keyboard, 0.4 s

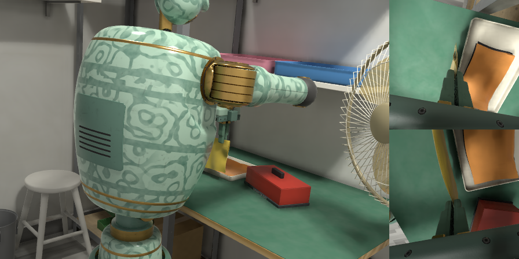R 130 359 1444, -1 100 1, 74 0 67, 3. L 5 359 1586, 1 100 -1, 74 0 67, 3. Base. Camera 519, 2 22 97, 100 -8 0

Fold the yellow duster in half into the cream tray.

R> z3 L> z3 B 10 0 0.6
